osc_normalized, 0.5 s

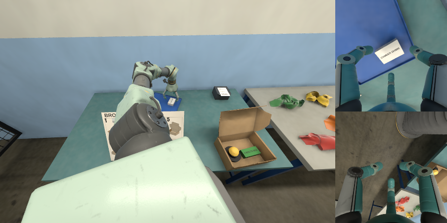R 336 -290 390, 0 0 -100, 34 94 0, 44, tips 0 -30 147, 26 15 147, -26 15 147. L 339 735 70, 6 6 -100, 65 76 8, 91, tips 0 54 147, 46 -26 147, -46 -27 146. Base. Head 69 48. Camera 52 75 688, 24 62 -74, 94 -35 0

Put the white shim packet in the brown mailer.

[0.000, 0.000, 0.000, 0.000, 0.000, 0.000, 0.37, 0.000, 0.000, 0.000, 0.000, 0.000, 0.000, 0.000, 0.000, 0.000, -0.002, -0.002, -0.185, 0.000, 0.000, 0.000, -0.29, 0.000, 0.000, 0.000, 0.000, 0.000, 0.000, 0.000, 0.000, 0.000, 0.000, 0.000, 0.000, 0.000, 0.000]
